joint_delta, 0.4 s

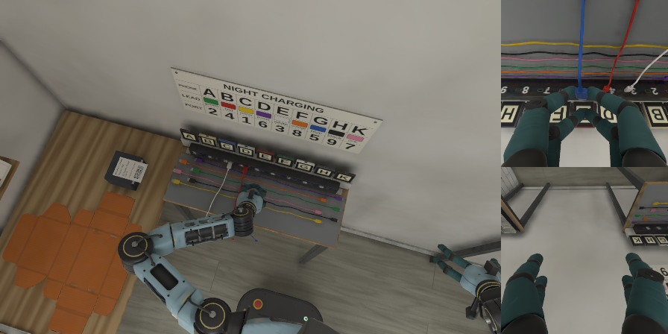R joints 26 76 22 132 -92 109 128, 391 -349 1229, 57 0 -82, 0 100 0, 112, tips 19 -66 131, 19 66 131, -19 66 131, -19 -66 131. L joints 69 72 -90 130 31 -63 -16, 495 245 959, 66 1 -75, -1 100 0, 11, tips 19 10 130, 19 -18 132, -19 -5 130, -19 7 130. Torso joints 742. Base. Camera 150 156 2227, 32 9 -94, 27 -96 0

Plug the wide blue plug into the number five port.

R503504498498503498500500t500500500i500500500m500500500r500500500 L427417456357228604648489t500495498i499509497m500507497r500492496 T499 B500500500
